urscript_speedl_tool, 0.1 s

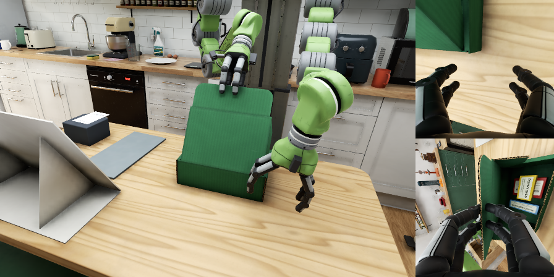R 64 189 689, -24 64 -73, 19 77 61, 0, tips 18 -6 147, 18 7 146, -18 7 146, -18 -6 146. L 172 375 491, -18 97 14, 94 21 -27, 100, tips 18 58 147, 18 -58 146, -18 -58 147, -18 58 147. Base. Camera 1309, 1 44 90, 100 -3 0

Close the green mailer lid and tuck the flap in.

speedl(in_tool([0.003, 0.069, -0.019, 0.80, 0.06, 0.06]), a=5) # right
rq_move(254) # right
set_thumb([0.000, 0.000, 0.000]) # right
set_index([0.000, 0.000, 0.000]) # right
set_middle([0.000, 0.000, 0.000]) # right
set_ring([0.000, 0.000, 0.000]) # right
speedl(in_tool([0.000, 0.000, 0.000, 0.00, 0.00, 0.00]), a=5) # left
rq_move(53) # left
set_thumb([0.000, 0.000, 0.000]) # left
set_index([0.000, 0.000, 0.000]) # left
set_middle([0.000, 0.000, 0.000]) # left
set_ring([0.000, 0.000, 0.000]) # left
set_base([0.000, 0.000, 0.00])
